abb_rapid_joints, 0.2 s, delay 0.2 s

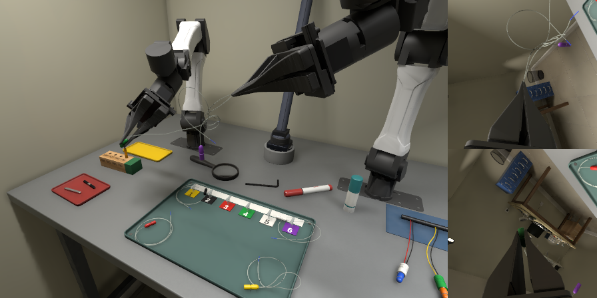R joints 22 -24 135 3 101 -44, 421 -220 185, 90 16 -41, -42 59 -69, 7. L joints 19 -4 91 28 66 67, 430 59 329, 65 -65 -39, -12 42 -90, 0. Camera 751 217 422, -77 -44 -46, -49 87 -1
T_ROB_R: MoveAbsJ [22.4,-23.7,134.8,3.4,101.3,-44.4], vmax, fine, tool0;
T_ROB_R: g_MoveTo 7.4;
T_ROB_L: MoveAbsJ [19.3,-4.1,91.4,28.1,66.3,67.2], vmax, fine, tool0;
T_ROB_L: g_MoveTo 0.0;

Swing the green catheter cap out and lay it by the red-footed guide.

T_ROB_R: MoveAbsJ [15.9,-26.3,135.0,6.1,96.4,-49.4], vmax, fine, tool0;
T_ROB_R: g_MoveTo 3.9;
T_ROB_L: MoveAbsJ [18.9,-4.6,92.0,28.0,66.0,66.9], vmax, fine, tool0;
